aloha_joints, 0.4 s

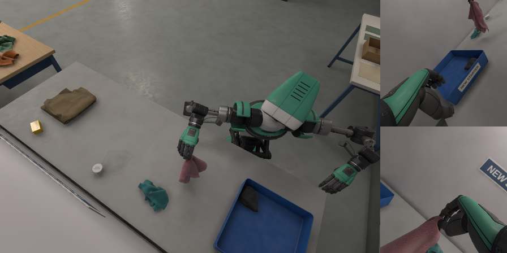R joints 127 94 -59 107 77 -80 22, 484 -493 346, 46 -11 -88, 86 -20 47, 0, tips 16 42 123, 21 57 126, 4 55 125, -13 50 122, -27 51 109. L joints 136 77 -84 116 116 -64 -5, 491 196 242, 18 -19 -97, -63 73 -26, 63, tips 15 -8 124, 21 -86 125, 4 -86 125, -13 -86 121, -28 -88 109. Torso joints 121. Base. Camera 881 -486 1161, -57 -2 -82, -10 99 5
[2.366, 1.352, -1.473, 2.024, 2.020, -1.124, -0.088, 0.65, 0.015, -0.008, 0.124, 0.021, -0.086, 0.125, 0.004, -0.086, 0.125, -0.013, -0.086, 0.121, -0.028, -0.088, 0.109, 2.221, 1.638, -1.029, 1.865, 1.345, -1.388, 0.380, 0.00, 0.016, 0.042, 0.123, 0.021, 0.057, 0.126, 0.004, 0.055, 0.125, -0.013, 0.050, 0.122, -0.027, 0.051, 0.109, 0.121, 0.000, 0.000, 0.000]

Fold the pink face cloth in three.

[2.366, 1.351, -1.473, 2.025, 2.019, -1.124, -0.086, 0.65, 0.015, -0.008, 0.124, 0.021, -0.086, 0.125, 0.004, -0.086, 0.125, -0.013, -0.086, 0.121, -0.028, -0.088, 0.109, 2.206, 1.594, -1.025, 1.884, 1.328, -1.391, 0.426, 0.00, 0.017, 0.053, 0.119, 0.020, 0.045, 0.122, 0.005, 0.052, 0.123, -0.013, 0.049, 0.122, -0.027, 0.051, 0.109, 0.121, -0.002, -0.011, -0.019]
